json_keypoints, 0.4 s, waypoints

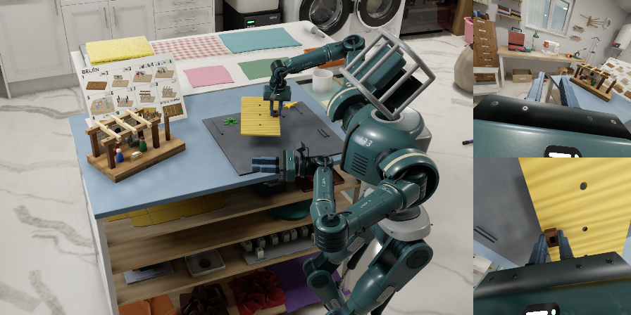R 232 -563 113, 0 -12 -99, 98 -21 2, 22. L 455 13 264, 97 -26 0, -26 -97 -1, 30. Base. Camera 800 1385 1225, -17 -82 -55, -98 20 0
{"right": {"points": [231.9, -548.3, 232.6, 211.4, -558.2, 112.9, 252.2, -567.0, 114.0]}, "left": {"points": [339.1, 43.6, 263.3, 448.6, -11.6, 263.6, 461.6, 37.2, 264.2]}, "base": [0.0, 0.0, 0.000]}

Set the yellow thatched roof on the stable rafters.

{"right": {"points": [368.3, -565.5, 306.1, 357.2, -569.1, 186.3, 372.7, -582.5, 187.0]}, "left": {"points": [339.4, 43.7, 263.1, 448.8, -11.6, 263.3, 461.8, 37.1, 264.0]}, "base": [0.2, 0.0, 0.000]}
